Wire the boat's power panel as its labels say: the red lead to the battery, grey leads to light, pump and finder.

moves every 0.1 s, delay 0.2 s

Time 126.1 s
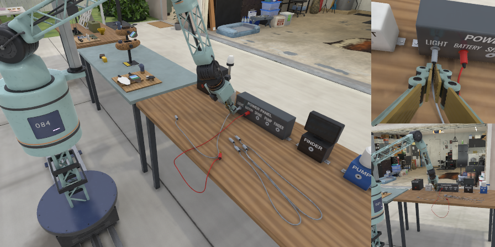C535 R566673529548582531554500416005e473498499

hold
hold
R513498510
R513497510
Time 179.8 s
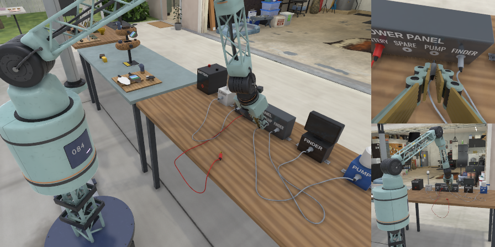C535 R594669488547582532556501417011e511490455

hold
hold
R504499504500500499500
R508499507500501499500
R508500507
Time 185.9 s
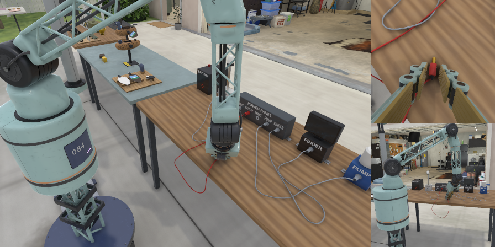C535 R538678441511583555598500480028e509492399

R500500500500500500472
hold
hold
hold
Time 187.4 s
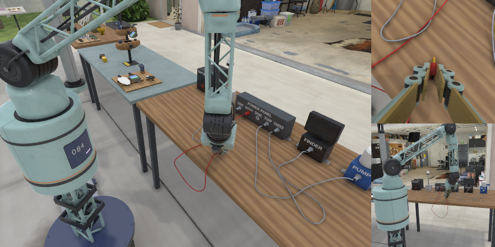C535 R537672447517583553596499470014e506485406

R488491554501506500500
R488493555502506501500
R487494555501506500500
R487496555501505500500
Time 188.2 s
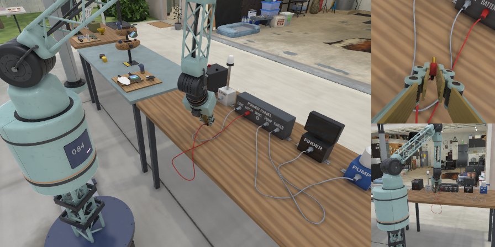C535 R527665492527583548588500452014e503476451

R488498555501505500500
R489499555501505500500
R489500556501505500500
R489501556500505499500
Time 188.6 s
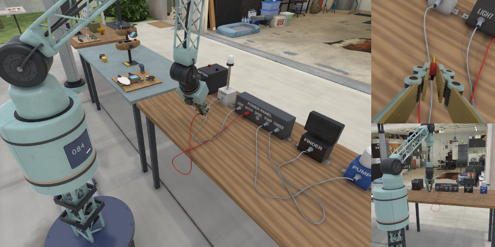C535 R522664515531583546584500445014e497476476

R489501555500505499500
R490500555500505499500
R491501556501506500500
R491502556501506500500
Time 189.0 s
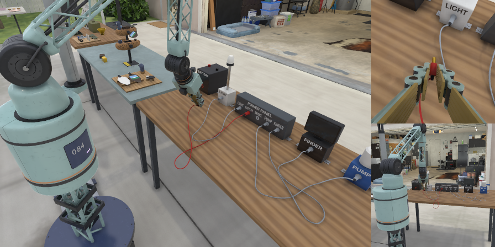C535 R518664538534583544579500439014e487476500

R492502556501505499500
R493503555500506499500
R493504555500506500500
R494505556500507500500
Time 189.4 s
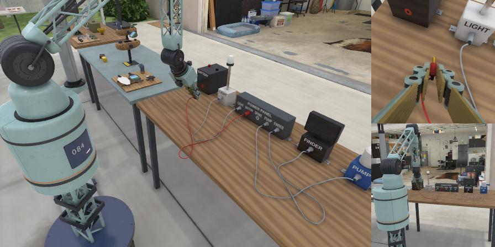C535 R515665561538583541574500433014e474477520

R497505556501508499500
R500506554501509499500
R504506545501508499500
R507506533501507499500
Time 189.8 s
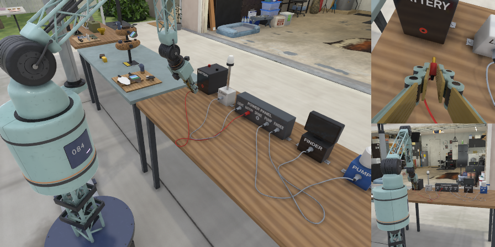C535 R513667585541583537567500425014e462481536

R508504519501505499500
R506503510501504499500
R504501503
hold
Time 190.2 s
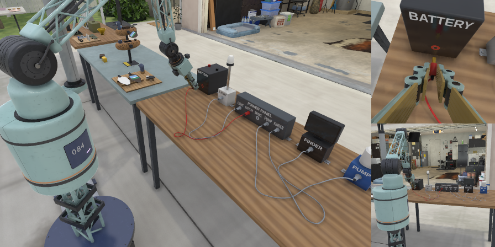C535 R515670600545583532558500419014e456486546

hold
hold
R504500504500501500500
R508499507
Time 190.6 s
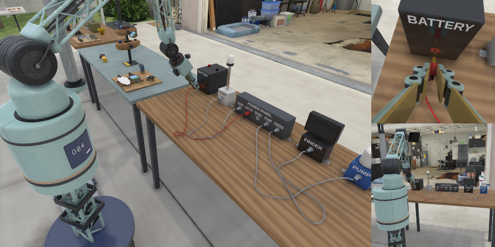C535 R516670600546583532557500418014e456487547

R509500508499501500500
R508499506
R506500504
R506500503
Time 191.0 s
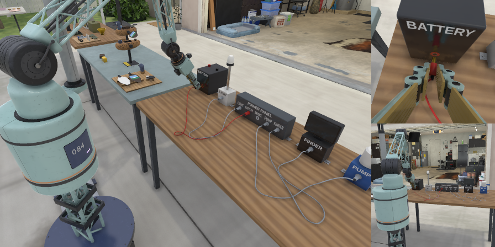C535 R518670602547583531556500417014e456488547

R507499505
R507500505
R508499506
R508499506
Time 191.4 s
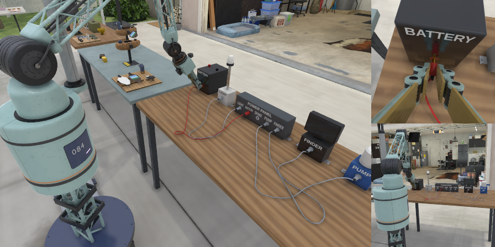C535 R520670604546583531556499417014e457488547

R509499506
R511499508
hold
R509499507
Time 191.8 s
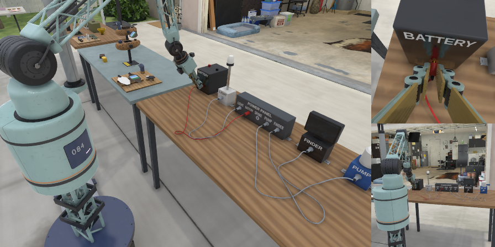C535 R522670605545584530556499417014e457489547

hold
hold
R504500503
R500500500502500498510
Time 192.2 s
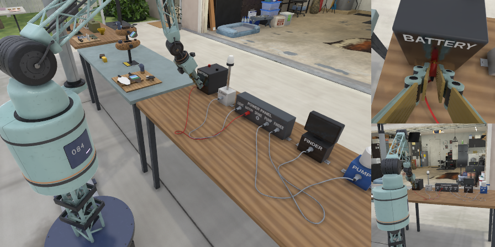C535 R522670605545584530556499417014e457489547

hold
R500501499
hold
R498500499
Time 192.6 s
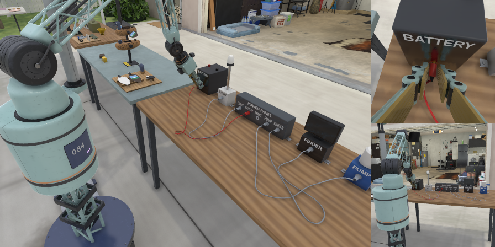C535 R522670605546583531556500417025e458489547

R492499495
R486500491
R484503489
R486508491
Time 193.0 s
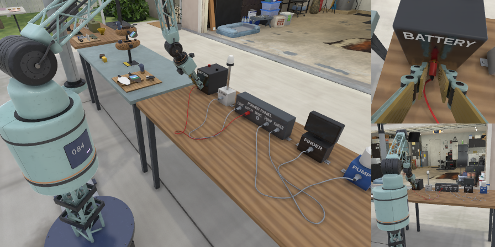C535 R521670604546583531556500417025e457489547

R492509494
R497507498
hold
hold
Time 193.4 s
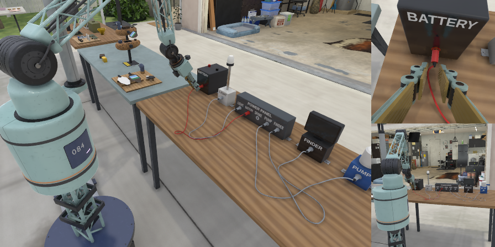C535 R516672601547583531556500417025e456489548

R500500500
R500500500500500500475
hold
hold
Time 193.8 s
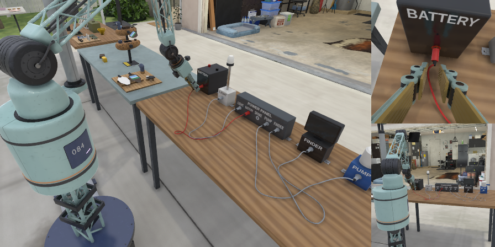C535 R516673601547583531556500417025e456490548

hold
hold
hold
R502499502
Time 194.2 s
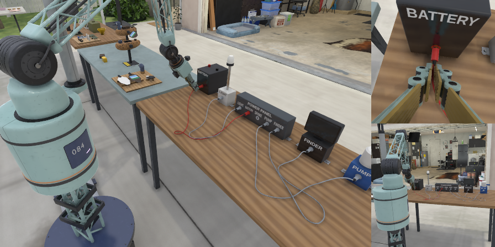C535 R516673601547583531556500417005e456490548

R506498504
R509497507
R513497510
R516498512
R516499512
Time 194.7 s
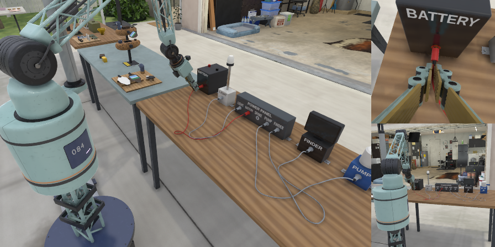C535 R516673601546584530556500417005e456489548

R517500513
hold
hold
hold
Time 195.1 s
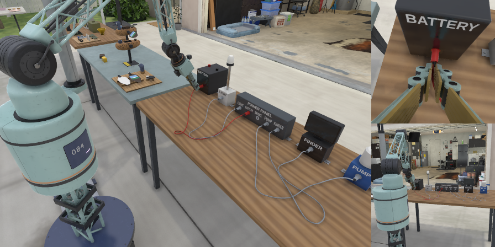C535 R517672602545584530556499417006e456489548

R506501505
R498501499
R496501498
hold
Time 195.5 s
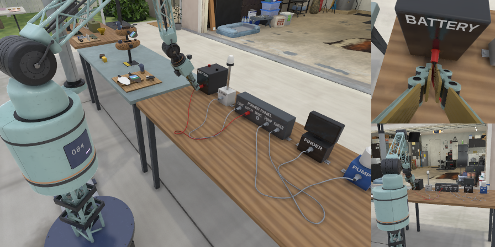C535 R517672602545584530556500417006e456489548

R498501498
hold
R498500499500500501522
hold
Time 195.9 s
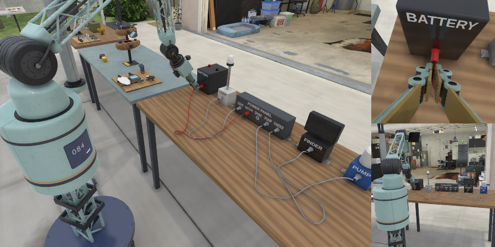C535 R517672601547582531556500417005e456489548

hold
hold
hold
hold
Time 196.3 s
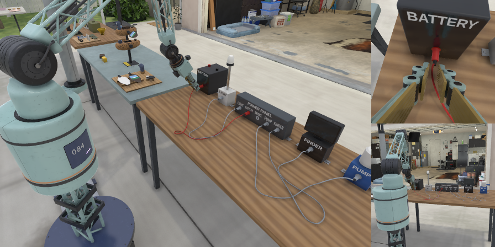C535 R516672601547583531556500417026e456489548

R499499499
R495491496
R489481492500500500540
R482470488500500500540
R477464485500500500540
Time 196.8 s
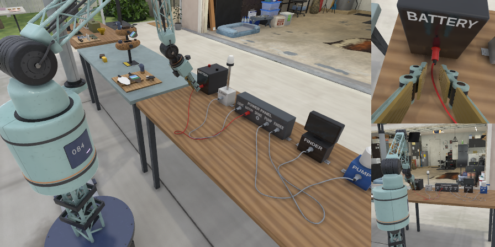C535 R515671601546583531556500417028e455488547

R474461482499501500540
R473461481499501500540
R473463481499500500540
R473464480499500500535
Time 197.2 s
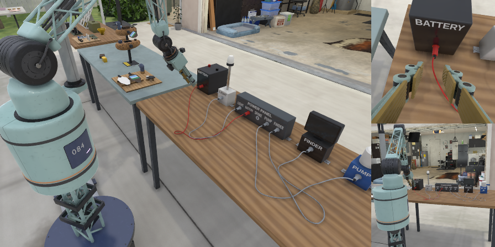C535 R506657595547582532556500417051e448474542

R477470483
R483479488
R492490494
hold
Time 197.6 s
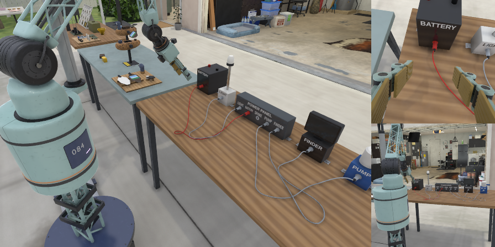C535 R495642587547582532556500417097e438459535

hold
hold
hold
hold
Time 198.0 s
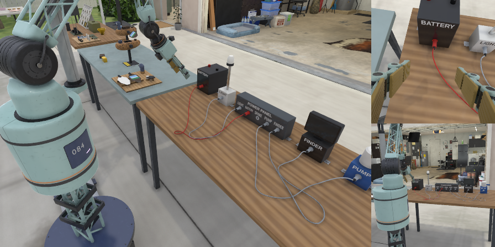C535 R493640586547582531556499417100e436456533

hold
hold
hold
hold
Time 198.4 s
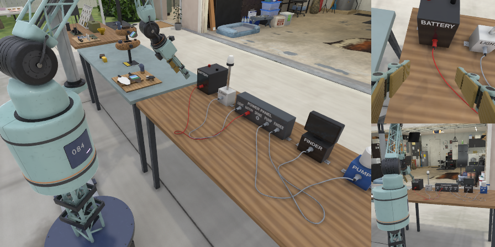C535 R493640586547583531556499417100e436456533

hold
hold
hold
hold
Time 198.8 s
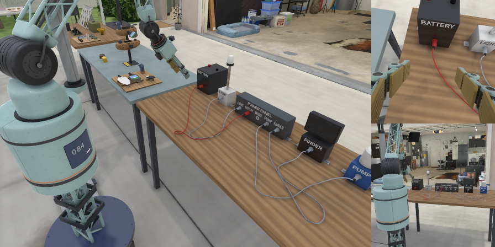C535 R493640586547583531556499417100e436456533

done
